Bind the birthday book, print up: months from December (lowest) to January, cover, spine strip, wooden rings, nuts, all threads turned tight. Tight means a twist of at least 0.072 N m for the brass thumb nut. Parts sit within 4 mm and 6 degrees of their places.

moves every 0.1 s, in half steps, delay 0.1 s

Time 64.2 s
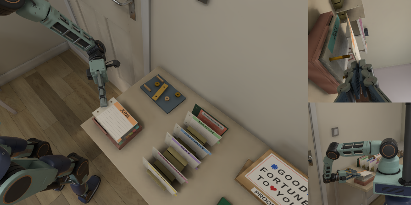C559 R451644336526511404508401491002e390564377

R500516500
R500520500
R500524500501500502500
R500522500505500504510
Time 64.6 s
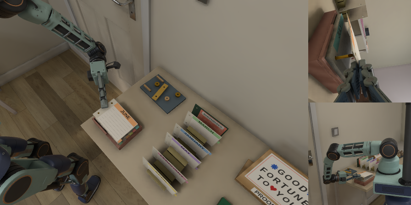C559 R451647336525511404508401491002e391567377

R500514500505500504503
R499504503
R495498522
R490490541502500499500
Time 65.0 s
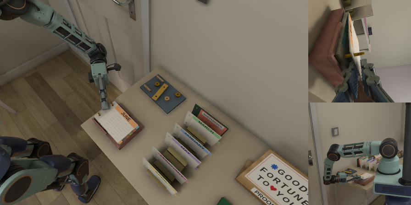C559 R451650336525514404511401489008e392567376

R489462539506498491500
R494436529512496481500
R510436508515496475500
R528454488518496472500
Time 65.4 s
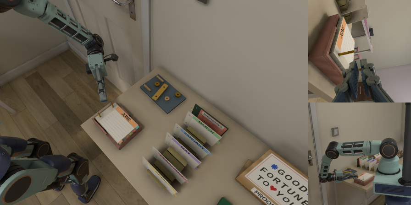C559 R449642344528517405504401484008e388560379

R543474474519496470500e483460503
R550488470521496469500e489476502
R551498469520498471500e499482498
R555500467523498472500e503484498
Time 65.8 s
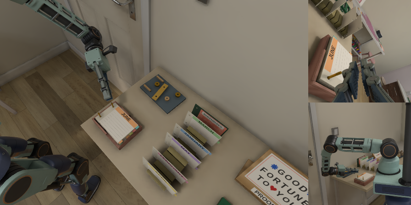C559 R458635340535523409483406469008e384550379

R555500467523498472500e503486498
R555500467523498472500e499488498
R555500467524498474500
R553500468524498474500
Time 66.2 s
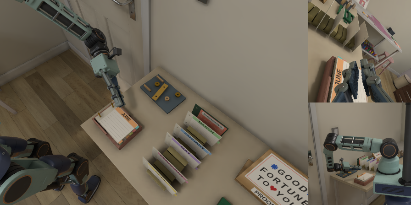C559 R470635332541531414464419454008e385547379

R555500467526500473500
R553504468527500475500
R553506468527500475500
R551508469527502475500
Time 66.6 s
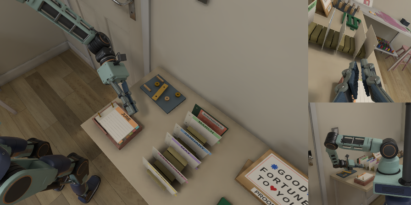C559 R482636325548537421449438440008e387546378

R551512469528502476500
R550516470528502476500
R548520471528502476500
R546524472529504478500
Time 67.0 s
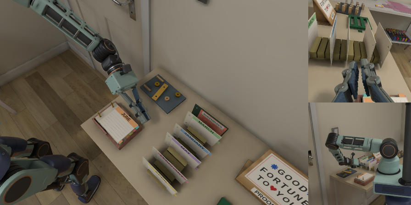C559 R493638318554543428438462431008e391548377

R546526472530504480500
R546524475528502481500
R534520479521502485500
R523514488515502491500
